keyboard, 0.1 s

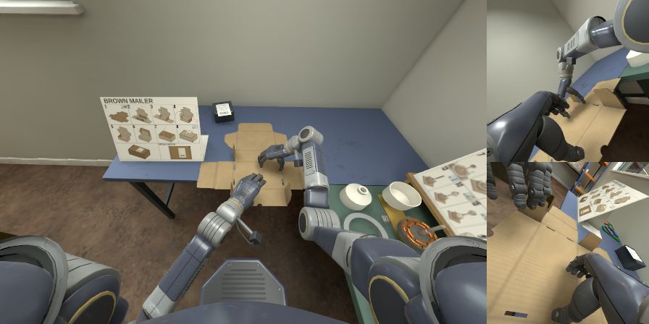R 130 626 448, -2 100 0, -97 -2 25, 75, tips 15 1 124, 21 90 126, 4 91 125, -12 91 122, -28 92 108. L 51 561 281, 29 85 44, -46 53 -71, 78, tips 15 0 124, 21 -93 126, 4 -94 126, -12 -94 122, -27 -95 107. Base. Head 0 53. Camera 1433, 0 80 61, 100 0 0

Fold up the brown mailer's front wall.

R> r1 w3 q2 x7 thumb 0 1 0
